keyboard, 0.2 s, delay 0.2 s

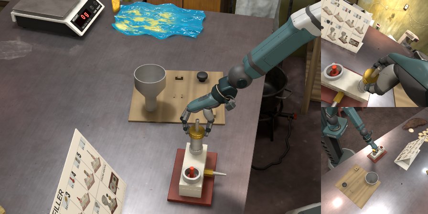R 103 1175 1253, -6 97 -22, -96 0 30, 42, tips 16 17 124, 24 75 126, 5 74 124. Base. Camera 1334, -1 65 76, 100 1 0

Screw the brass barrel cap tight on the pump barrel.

> d1 k3 e4 j1 x15
